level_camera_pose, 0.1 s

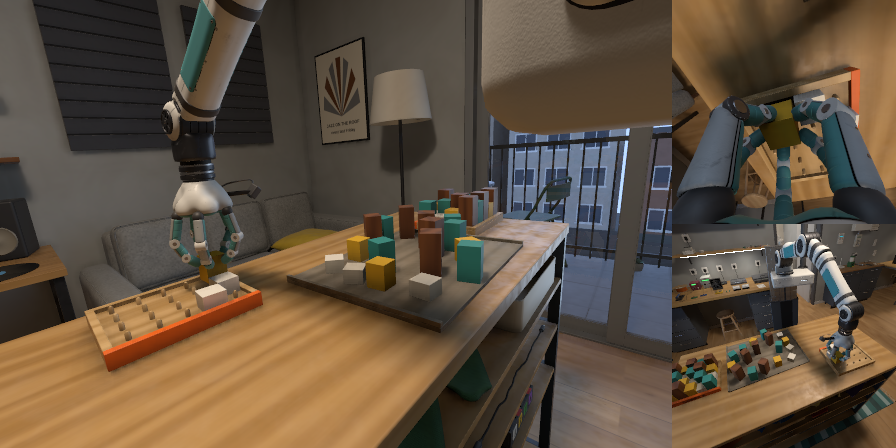R -256 176 585, -1 100 1, -44 0 -90, 38, tips 0 -28 145, 26 -8 145, 16 21 145, -16 21 145, -27 -9 146. Base. Camera 257, -2 22 98, 100 8 0
R436544396499600501456500410038t500500500i500500500m500500500r500500500l500500500 B500500500

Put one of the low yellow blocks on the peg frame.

R436547396499600501456500410023t500508497i490496496m491496496r506492496l515505493
